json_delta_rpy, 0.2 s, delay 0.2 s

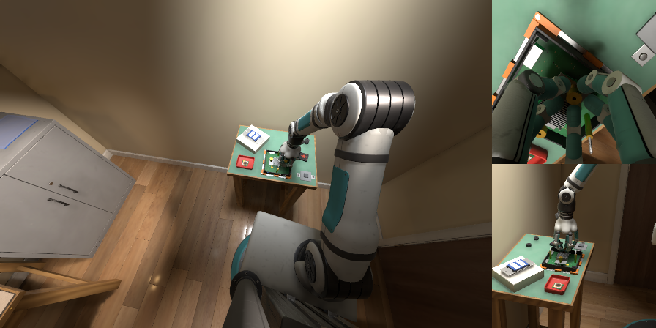R 538 146 54, 0 1 -100, -99 15 0, 24, tips 0 -20 147, 19 -6 146, 12 16 147, -12 16 146, -19 -6 147. Camera 7 209 834, 48 16 -86, 31 -95 0

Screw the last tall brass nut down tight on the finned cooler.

{"arm": {"position": {"x": 0.2, "y": -0.4, "z": 0.0}, "rotation": {"roll": 0.0, "pitch": -0.1, "yaw": 0.4}, "grip": 0.09, "thumb": {"thumb_x": 0.0, "thumb_y": 2.4, "thumb_z": 0.1}, "index": {"index_x": -2.1, "index_y": 0.3, "index_z": 0.1}, "middle": {"middle_x": -0.6, "middle_y": -1.1, "middle_z": 0.0}, "ring": {"ring_x": 1.0, "ring_y": -1.0, "ring_z": 0.0}, "little": {"little_x": 1.5, "little_y": 0.0, "little_z": 0.0}}}
